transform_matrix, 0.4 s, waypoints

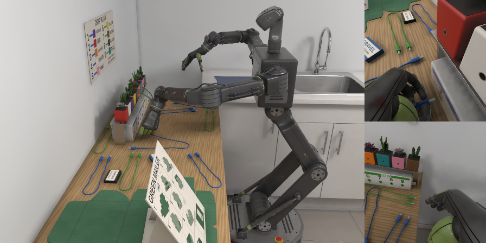R 430 -299 198, 11 41 -90, 96 -27 0, 96, tips 15 -12 123, 21 106 124, 4 106 125, -13 107 122, -28 104 102. L 666 225 20, 45 -20 -87, -4 -98 20, 1, tips 17 -36 106, 19 -58 109, 6 -45 63, -10 -43 56, -22 -42 51. Base. Camera 375 1712 764, 5 -91 -41, -100 -6 -1
right matrix: 0.243 0.963 0.115 0.430 0.872 -0.269 0.410 -0.299 0.425 0.000 -0.905 0.198; gripper: 0.096; thumb: 0.015 -0.012 0.123; index: 0.021 0.106 0.124; middle: 0.004 0.106 0.125; ring: -0.013 0.107 0.122; little: -0.028 0.104 0.102
left matrix: 0.890 -0.037 0.454 0.666 0.059 -0.979 -0.195 0.225 0.452 0.201 -0.869 0.020; gripper: 0.001; thumb: 0.017 -0.036 0.106; index: 0.019 -0.058 0.109; middle: 0.006 -0.045 0.063; ring: -0.010 -0.043 0.056; little: -0.022 -0.042 0.051
base: 0.000 0.000 0.000

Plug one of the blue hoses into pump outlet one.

right matrix: 0.239 0.964 0.114 0.430 0.875 -0.265 0.406 -0.299 0.422 0.003 -0.907 0.198
left matrix: 0.905 0.003 0.425 0.675 0.089 -0.979 -0.181 0.229 0.416 0.202 -0.887 0.010; gripper: 0.000; thumb: 0.018 -0.046 0.101; index: 0.021 -0.047 0.102; middle: 0.006 -0.043 0.064; little: -0.021 -0.041 0.052
